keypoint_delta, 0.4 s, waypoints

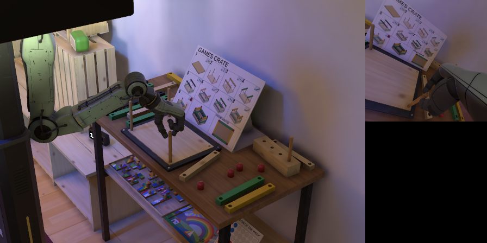R -42 1146 1799, 1 100 0, 93 -1 36, 6, tips 19 38 148, 22 72 149, 8 54 84, -13 50 74. Base. Camera 1289, 0 52 85, 100 0 0

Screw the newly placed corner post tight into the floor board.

R500500500506500502495500498t488509500i510492500m500500499r500499500 B500500500
